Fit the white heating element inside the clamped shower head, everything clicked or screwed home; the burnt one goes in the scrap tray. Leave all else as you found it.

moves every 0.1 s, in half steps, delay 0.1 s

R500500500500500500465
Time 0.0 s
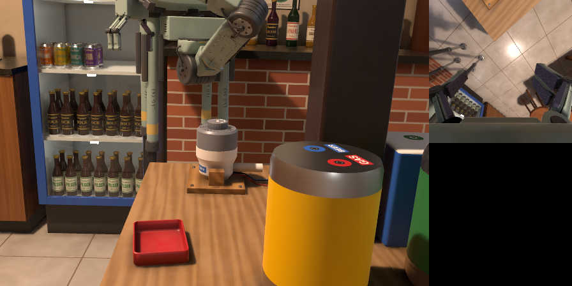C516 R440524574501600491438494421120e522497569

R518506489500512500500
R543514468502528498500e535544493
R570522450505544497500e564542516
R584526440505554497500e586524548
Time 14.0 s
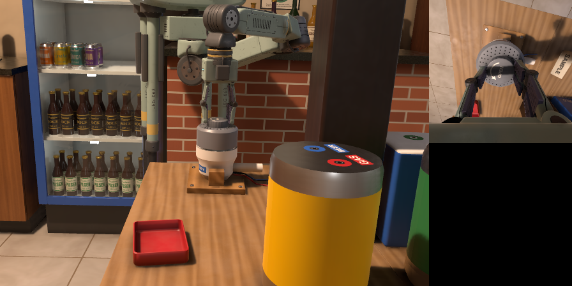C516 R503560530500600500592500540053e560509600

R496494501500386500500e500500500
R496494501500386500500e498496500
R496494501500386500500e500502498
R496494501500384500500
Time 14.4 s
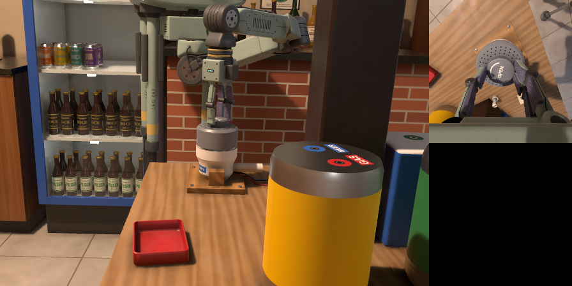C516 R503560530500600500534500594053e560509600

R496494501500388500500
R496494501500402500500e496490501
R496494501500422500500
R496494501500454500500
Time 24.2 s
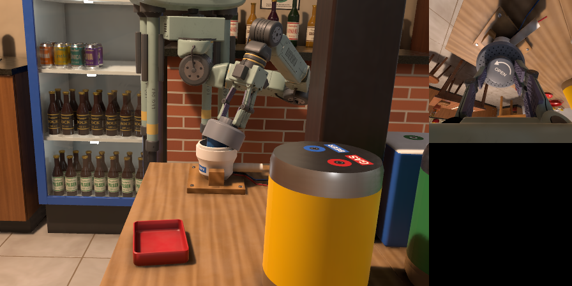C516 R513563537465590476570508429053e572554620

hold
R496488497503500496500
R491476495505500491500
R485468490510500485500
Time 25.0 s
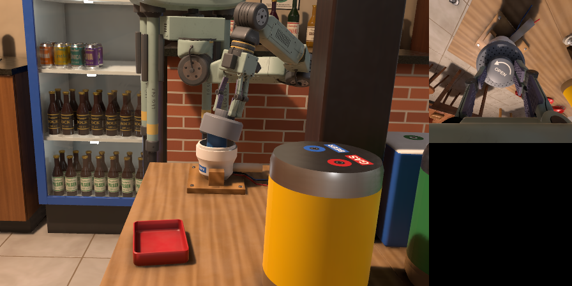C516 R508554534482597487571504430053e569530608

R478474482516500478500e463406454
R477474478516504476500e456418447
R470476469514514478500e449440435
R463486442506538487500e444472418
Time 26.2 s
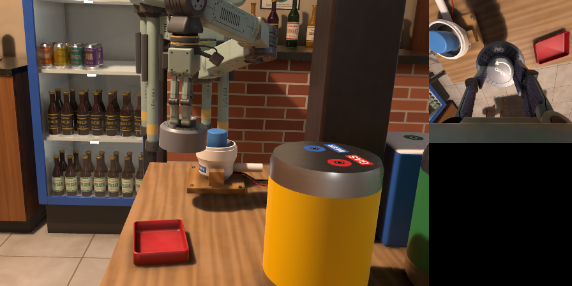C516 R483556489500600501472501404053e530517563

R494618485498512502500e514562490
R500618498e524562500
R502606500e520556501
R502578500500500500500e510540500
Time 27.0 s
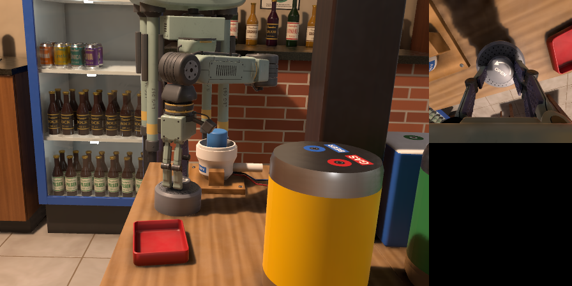C516 R482588488500600500467500406053e533533561

hold
hold
R502510500500500500521
hold
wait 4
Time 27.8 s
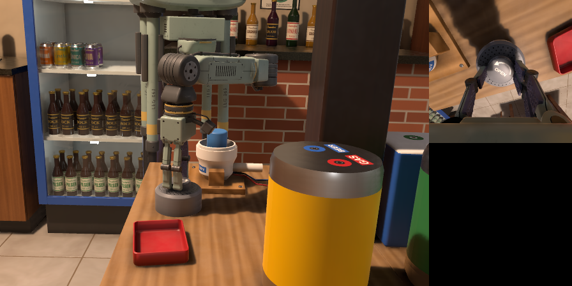C516 R482588488500600500467500406053e533533561

hold
hold
hold
hold
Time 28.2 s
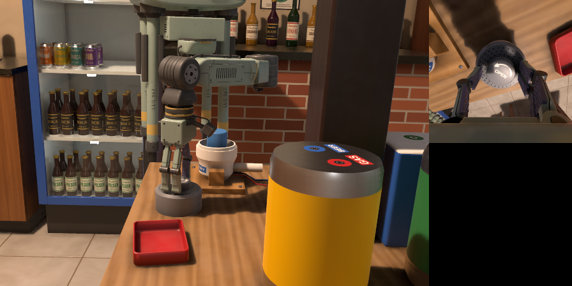C516 R482589488500600500467500406074e533534562

R500494498
R500464500
R501428504500504500504
R508400515496514499500e512452516
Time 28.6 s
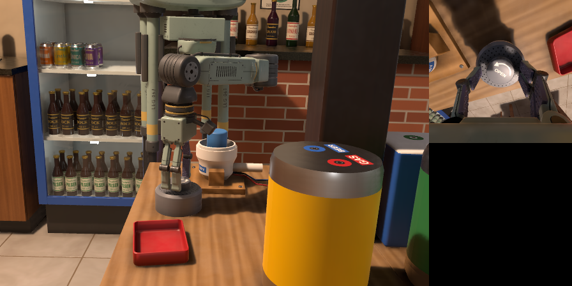C516 R482584488500600500467500406074e533531562

R516392529490526498500e526442528
R526402553486542496500e551446550
R535424574485554494500
R542458592483560489500
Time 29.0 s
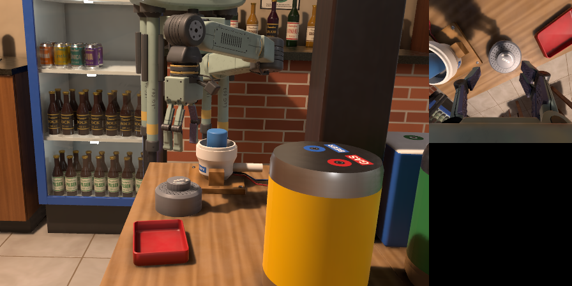C516 R486563496502600492446494416078e543520572

R549484605482566487500
R548500609482566483500e587512605
R548502611483566481500e578512611
R547508604485562479500
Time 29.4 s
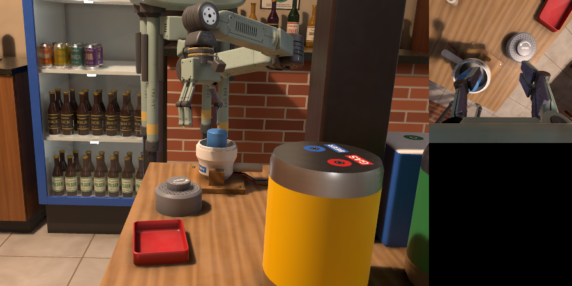C516 R497559521505596474410493457078e561522593

R541518585489552482500
R527538549494534487500
R512554514499516494500
R505554493
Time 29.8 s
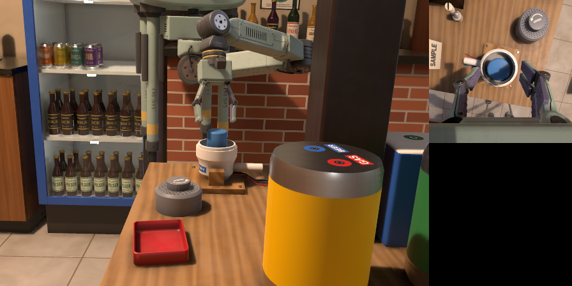C516 R503564532506594466402500482078e569529607

R502538490502500500466
R501518494
R500506498
hold
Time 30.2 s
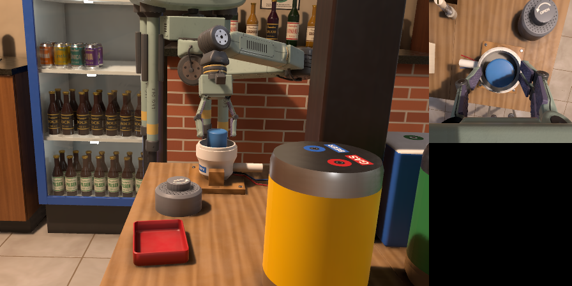C516 R503571531506594467402500482068e569532606

R500500500
hold
hold
hold
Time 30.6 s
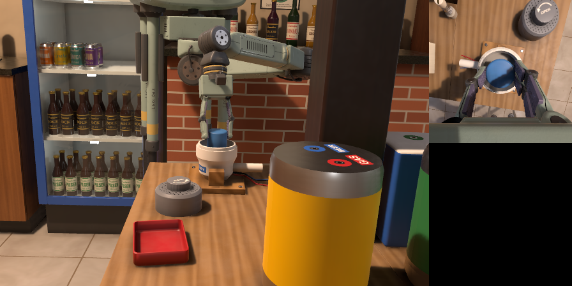C516 R503571531506594467402500482052e569532606

hold
hold
R500490500e501490504
R498480500e500484502
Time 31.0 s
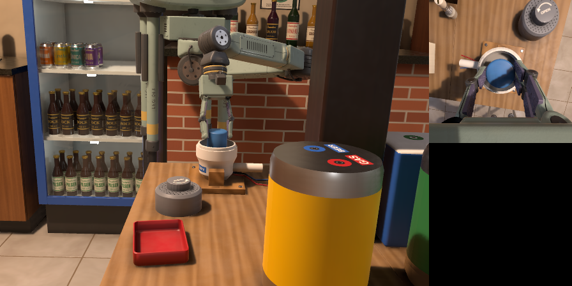C516 R503571531506594467402500482052e569532606

R498468500
R500458500
R502452500
R503438496
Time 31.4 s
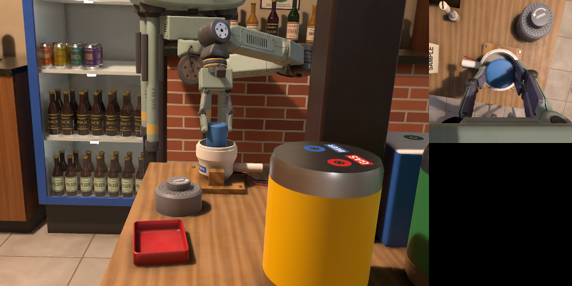C516 R503565531506594467402500482052e568527606

R505438479
R513452453e485472477
R523476419e481482465
R533492394498498500500e477496452
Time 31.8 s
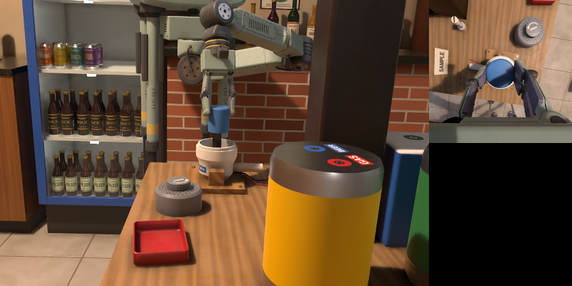C516 R505553524506594467402500482052e565522601

R534502382e472500445
R534510382498498500500e468502442
R533534394
R528566409
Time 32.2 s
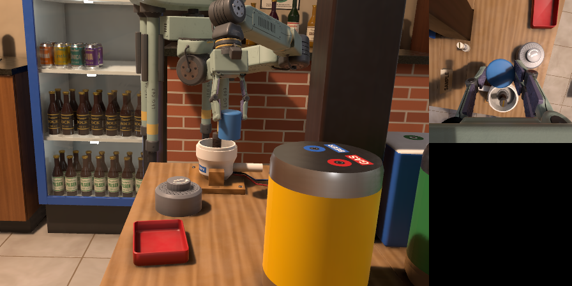C516 R512554500506594468402500481052e558523589

R517600444
R508618477e509560497
R501616496e511554506
R500608502e511550510
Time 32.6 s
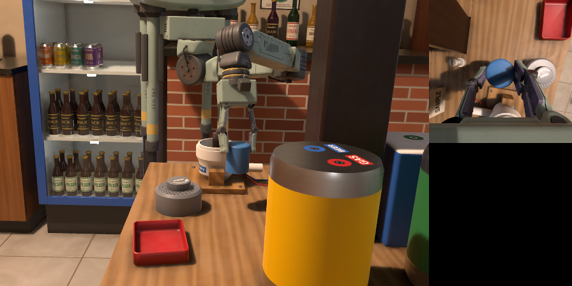C516 R516575490507594467402500481052e558534586

R500582502
R500550500
R498530502
R498526502
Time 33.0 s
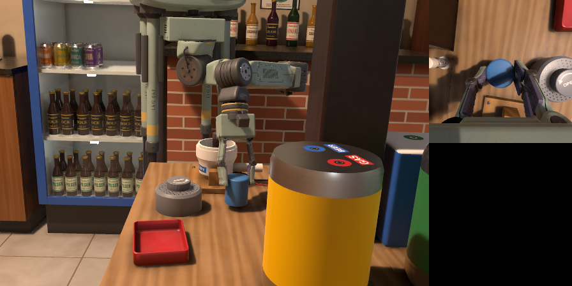C516 R515591490506594467402500481052e559541587

R500516500
hold
hold
R500504500500500500522
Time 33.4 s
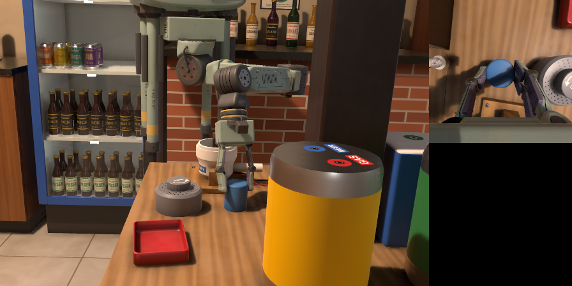C516 R515592490507594466402500481052e559542587

hold
hold
hold
hold
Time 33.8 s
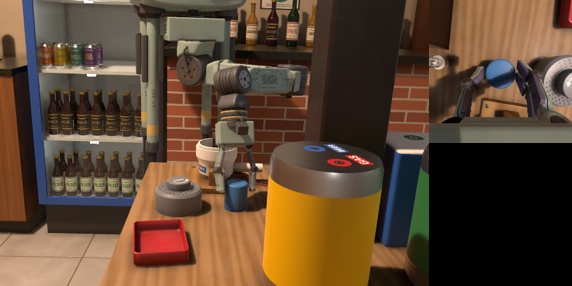C516 R515592490507594466402500481074e559542587

R500500500
R500482500
R500448502
R499414508500500500470
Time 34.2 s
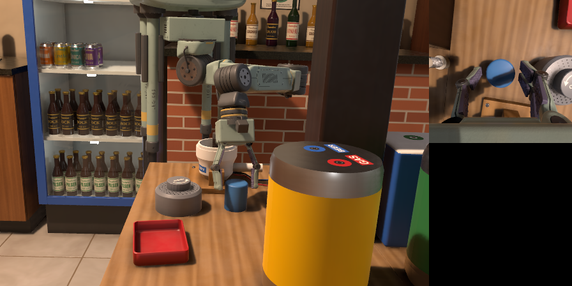C516 R515588490507594466402500481074e559540587

R495394517e501444506
R491392535498500500500e505440517
R484402554e512444530
R478432578498500500500
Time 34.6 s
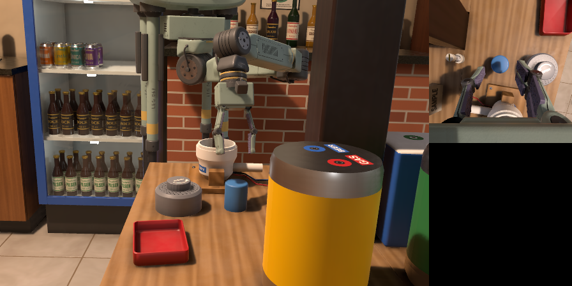C516 R513566497507593465402500481053e560529590

R471462597498500500500
R468486612498502500500
R468498614498502500500e529500561
R469508607498500500500e524498556
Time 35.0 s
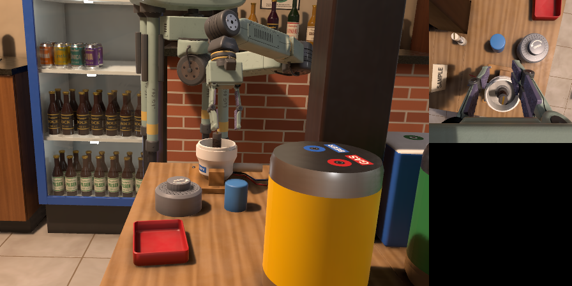C516 R507561519507592462402500482044e566527602

R473520593498500500500e519506547
R483536560e513516530
R493552521
R499556496
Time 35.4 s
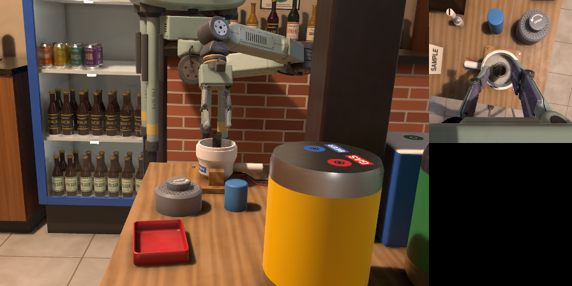C516 R503569532507592461402500482044e569530609

R502544488
R501526492500500500470
hold
hold
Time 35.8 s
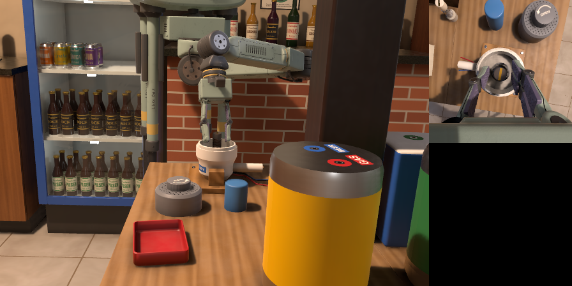C516 R503574531507592461402500482040e569533608

R500500500
hold
hold
hold
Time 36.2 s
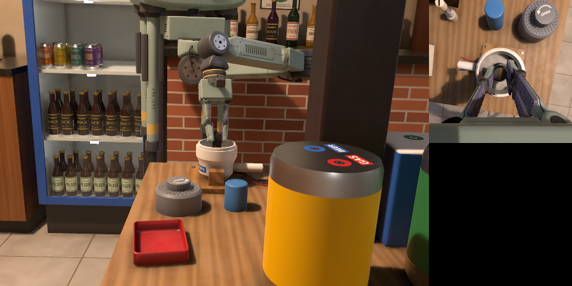C516 R503574531507592461402500482023e570533608

hold
hold
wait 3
R498492500
R498482500
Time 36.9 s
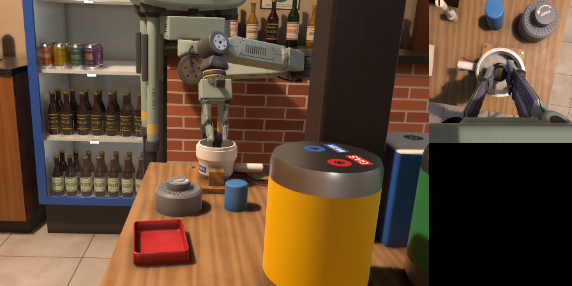C516 R503574531507592461402500482022e569533608

R498470500
R500468498
R499454492502502500500
R495444479
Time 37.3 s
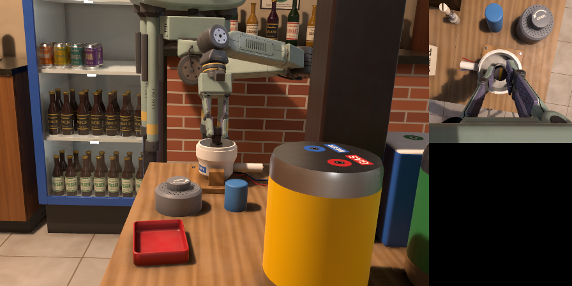C516 R503568530507592461402500482022e569530607

R480462444500504500500e475468452
R470492408500506500500
R463510385500508500500
R462514381498508500500
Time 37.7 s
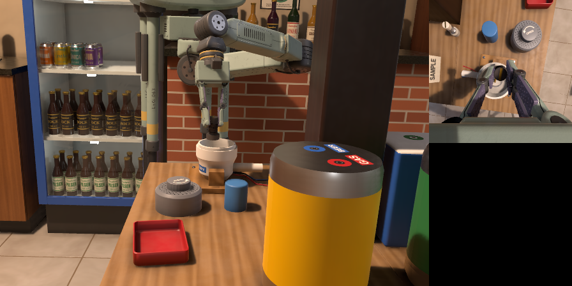C516 R498562513505593463401500487022e562526593

R463516385496508499500e448506419
R463516383496510499500e445506425
R463516385498510500500e440506428
R463516383498508500500e430506426
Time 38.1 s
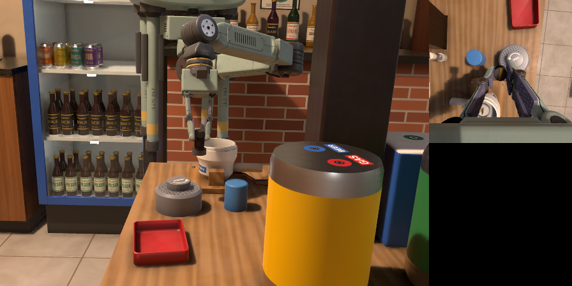C516 R491565492503593462400500492022e549527576

R464514381498508500500e426510430
R462514381496508499500e418514431
R463516385496508499500e411508436
R463520387496508499500
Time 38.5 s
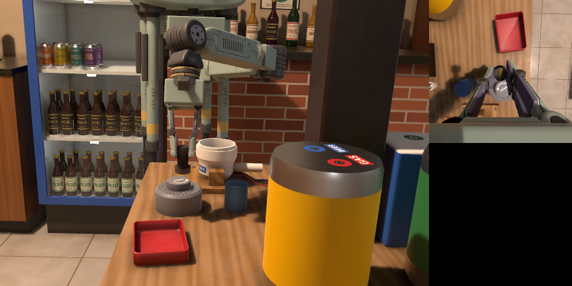C516 R483568467501593462400500498022e531529561

R466532394496508499500
R472550407496508499500
R483562439
R494560473
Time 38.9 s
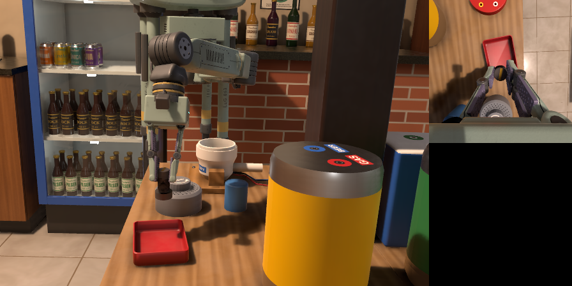C516 R476575447498592462400499504022e512534552

R499538492
R500514500
hold
hold
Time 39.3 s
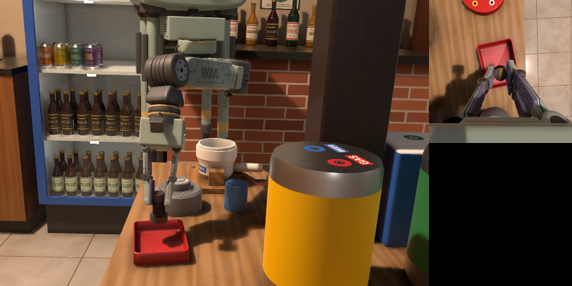C516 R476582445498592460400500504022e513537551

R503526505e510506504
R507550509
R509550509
R505532505
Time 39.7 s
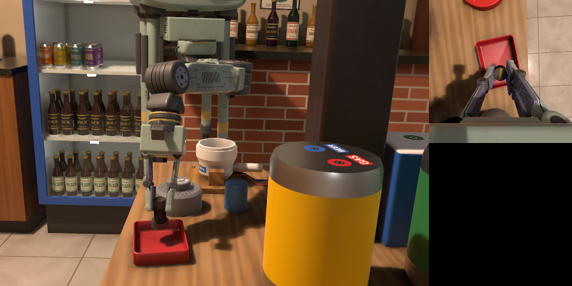C516 R477589446499592461400500504022e516540552

R500524502
R500520500
R500514500
hold
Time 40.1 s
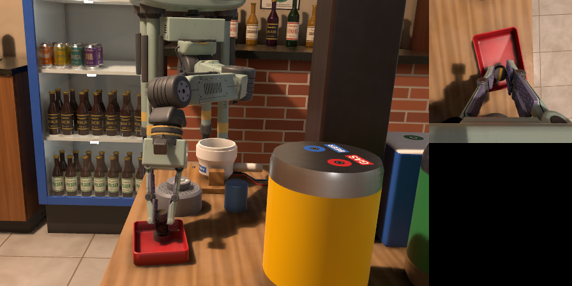C516 R477593447498592460400500504022e516542553

hold
R502506500502500500523
hold
hold
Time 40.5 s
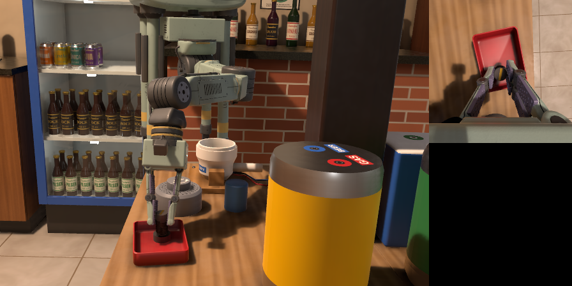C516 R477594447498592461400500504025e516542552

hold
hold
hold
R500480502
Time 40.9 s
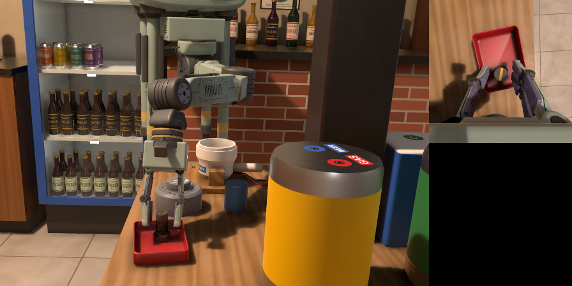C516 R477594447498592461400500504046e516542552

R502444502
R515424519500500500506
R541428547e568462533
R566450571498498500500e601470552
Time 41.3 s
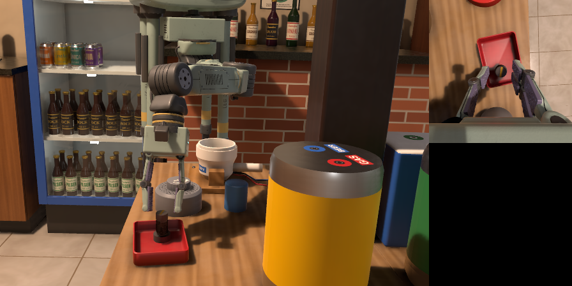C516 R479583449498592461400500504048e522536555

R578468585
R581486591500498500500
R583484592
R586486588500498500500e590494585
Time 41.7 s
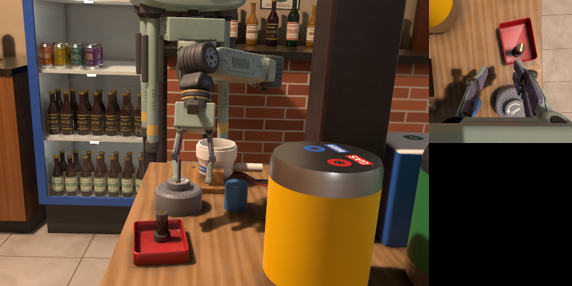C516 R495576467499591459400500502052e545534570

R592488585
R595490578
R602494571
R608500563500498502500e555508587
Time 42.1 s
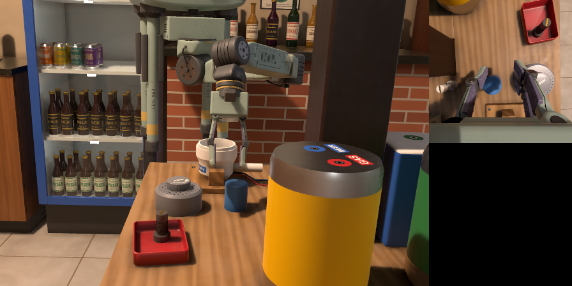C516 R515573484500591458400500502052e560535589

R609502555
R614504550
R614504546
R602514534e521514558
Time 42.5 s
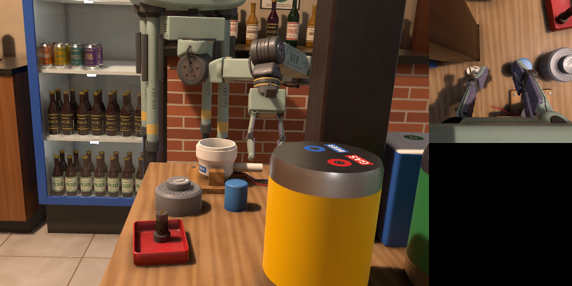C516 R541574497499591458400499501052e569539606

R578530516500498498500
R549544497
R523548485
R506540485500500500500
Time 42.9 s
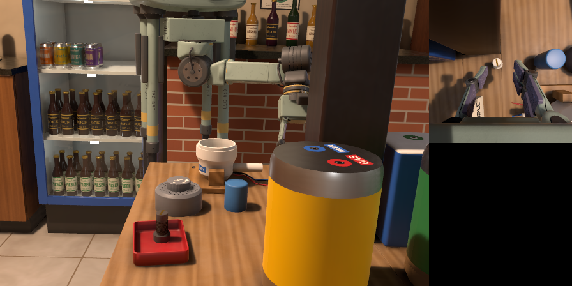C516 R552580498500591458400500500052e571543610

R501520492
hold
R500500500
hold
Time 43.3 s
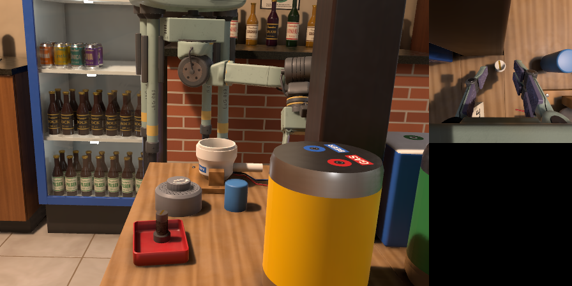C516 R553584496500591458400500500052e570545610

hold
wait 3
R501520492500500500494
R502538486
R502540484
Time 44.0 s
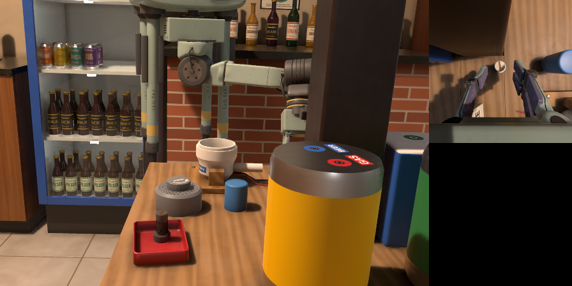C516 R553589494500591458400500500045e570547608

R502530488
R501524492
R501520492
R501512494
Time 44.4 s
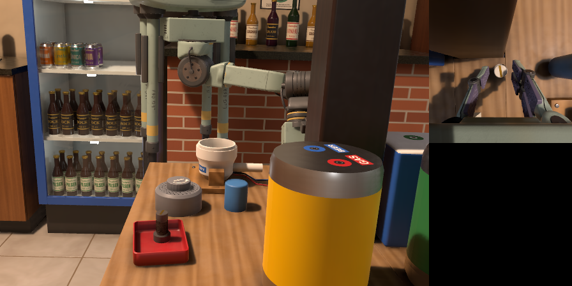C516 R553594493500591458400500500046e569550607

hold
hold
R500500500500500500468
R500500500
hold
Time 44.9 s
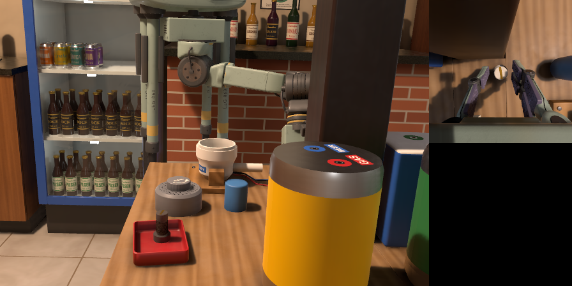C516 R553594492500591458400500500042e569550607

hold
hold
hold
hold
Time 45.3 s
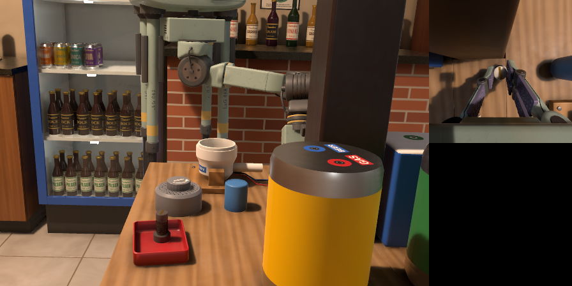C516 R553594492500591458400500500023e569550607

hold
hold
hold
R499466508
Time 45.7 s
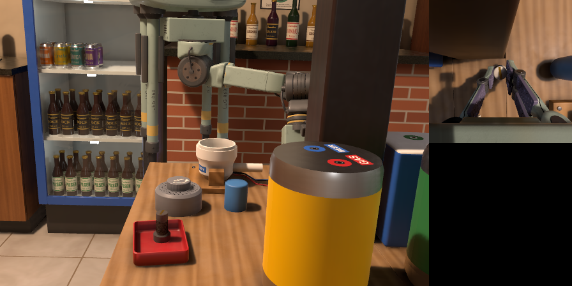C516 R553594492500591458400500500022e569550607

R497430518e506458511
R491404529500502500500
R482398538
R466400547500504500500
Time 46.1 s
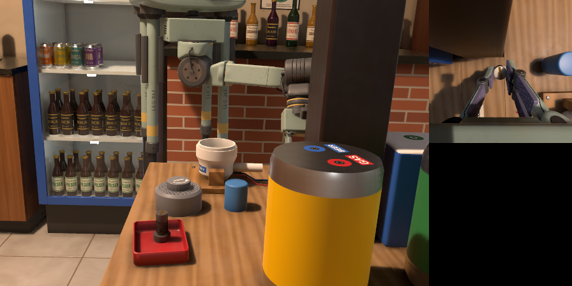C516 R552580497500591457400500501022e570541610

R447412553502506500500e506456527
R430432558502506500500e504460525
R416452562502506500500e504470525
R407474563502508500500e503480521
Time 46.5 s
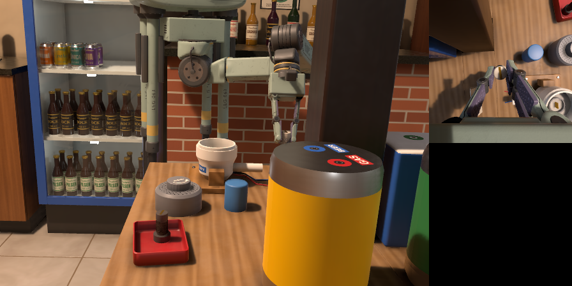C516 R538562510499591457400501505022e572533616

R399488561502508502500e502486514
R397498561502506502500e501488508
R397500561500506502500
R402502558500508500500
